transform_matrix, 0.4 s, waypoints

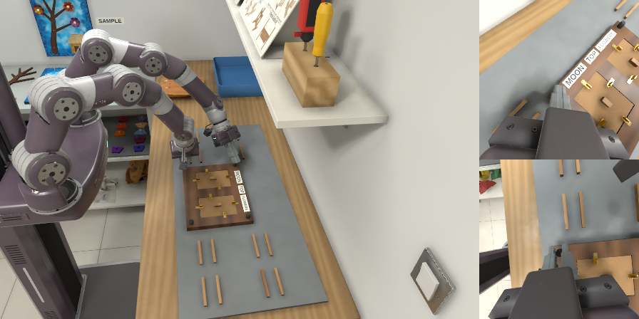R 395 138 865, -2 40 -91, 100 7 1, 13. L 584 132 857, 33 -49 -81, -83 -56 1, 0. Base. Camera 399 -914 1709, 15 77 -62, 99 -16 3
right matrix: -0.072 0.997 -0.022 0.395 0.912 0.075 0.403 0.138 0.404 0.009 -0.915 0.865; gripper: 0.013
left matrix: 0.451 -0.831 0.326 0.584 -0.668 -0.557 -0.494 0.132 0.592 0.005 -0.806 0.857; gripper: 0.000
base: 0.000 0.000 0.000

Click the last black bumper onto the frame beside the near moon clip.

right matrix: -0.072 0.997 -0.021 0.394 0.912 0.074 0.403 0.138 0.403 0.010 -0.915 0.865; gripper: 0.000
left matrix: 0.450 -0.831 0.328 0.583 -0.667 -0.556 -0.496 0.132 0.594 0.004 -0.804 0.863; gripper: 0.026
